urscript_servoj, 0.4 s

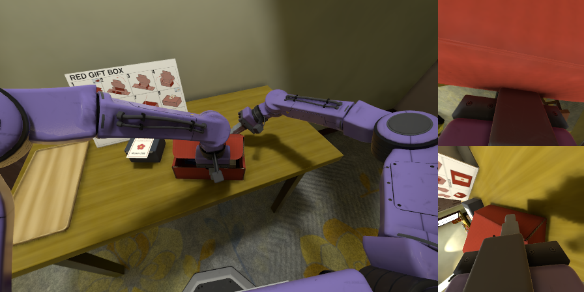R joints 107 40 54 75 -8 -57 29, 627 -148 72, 14 69 -71, -13 -69 -71, 0. L joints 132 0 53 96 -27 -67 76, 431 -46 85, 2 -1 -100, -18 -98 1, 0. Torso joints 636. Base. Camera 126 -12 570, 66 -11 -75, -16 -99 0
servoj([1.8617, 0.6952, 0.9460, 1.3024, -0.1368, -0.9989, 0.4977]) # right
rq_move(255) # right
servoj([2.3007, -0.0010, 0.9164, 1.6827, -0.4633, -1.1756, 1.3331]) # left
rq_move(255) # left
set_torso([0.636])
set_base([0.000, 0.000, 0.0000])

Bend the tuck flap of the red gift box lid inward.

servoj([1.8627, 0.6955, 0.9452, 1.3040, -0.1359, -1.0003, 0.5006]) # right
rq_move(254) # right
servoj([2.2538, -0.0216, 0.8979, 1.6361, -0.4632, -1.1748, 1.3080]) # left
rq_move(254) # left
set_base([0.000, 0.000, 0.0002])
